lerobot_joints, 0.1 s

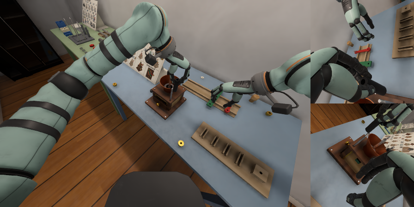R joints 32 84 -3 131 119 -82 26, 405 -247 201, 1 -1 -100, 64 77 0, 29, tips 12 19 104, 18 60 105, 4 60 105. L joints 89 26 -43 88 118 -98 17, 472 -85 248, 0 0 -100, -1 100 0, 9, tips 12 -28 104, 19 -48 105, 4 -50 105. Torso joints 202. Base. Head 0 43. Camera 167 -2 514, 60 0 -80, 0 -100 0
{"right_j1.pos": 32.1, "right_j2.pos": 84.0, "right_j3.pos": -3.5, "right_j4.pos": 131.3, "right_j5.pos": 118.5, "right_j6.pos": -81.6, "right_j7.pos": 26.1, "right_grip.pos": 36, "right_thumb_x.pos": 12.3, "right_thumb_y.pos": 18.9, "right_thumb_z.pos": 104.4, "right_index_x.pos": 18.0, "right_index_y.pos": 60.0, "right_index_z.pos": 105.2, "right_middle_x.pos": 3.6, "right_middle_y.pos": 60.3, "right_middle_z.pos": 105.1, "left_j1.pos": 89.5, "left_j2.pos": 25.6, "left_j3.pos": -43.3, "left_j4.pos": 87.6, "left_j5.pos": 118.3, "left_j6.pos": -97.8, "left_j7.pos": 16.9, "left_grip.pos": 11, "left_thumb_x.pos": 11.9, "left_thumb_y.pos": -27.7, "left_thumb_z.pos": 104.4, "left_index_x.pos": 19.1, "left_index_y.pos": -48.1, "left_index_z.pos": 104.9, "left_middle_x.pos": 3.7, "left_middle_y.pos": -50.1, "left_middle_z.pos": 104.6, "t1.pos": 201.7, "forward.pos": 0.0, "left.pos": 0.0, "turn_left.pos": 0.0, "pan.pos": 0.0, "tilt.pos": 42.9}

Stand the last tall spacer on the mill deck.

{"right_j1.pos": 32.1, "right_j2.pos": 84.1, "right_j3.pos": -3.4, "right_j4.pos": 131.4, "right_j5.pos": 118.6, "right_j6.pos": -81.6, "right_j7.pos": 26.1, "right_grip.pos": 35, "right_thumb_x.pos": 12.4, "right_thumb_y.pos": 19.4, "right_thumb_z.pos": 104.4, "right_index_x.pos": 17.9, "right_index_y.pos": 59.2, "right_index_z.pos": 105.1, "right_middle_x.pos": 3.6, "right_middle_y.pos": 60.4, "right_middle_z.pos": 105.0, "left_j1.pos": 89.8, "left_j2.pos": 25.5, "left_j3.pos": -42.5, "left_j4.pos": 83.3, "left_j5.pos": 119.7, "left_j6.pos": -99.0, "left_j7.pos": 13.0, "left_grip.pos": 0, "left_thumb_x.pos": 15.9, "left_thumb_y.pos": -44.7, "left_thumb_z.pos": 98.4, "left_index_x.pos": 17.4, "left_index_y.pos": -37.5, "left_index_z.pos": 100.5, "left_middle_x.pos": 3.3, "left_middle_y.pos": -44.5, "left_middle_z.pos": 102.0, "t1.pos": 201.4, "forward.pos": 0.0, "left.pos": 0.1, "turn_left.pos": 0.0, "pan.pos": 0.0, "tilt.pos": 42.9}
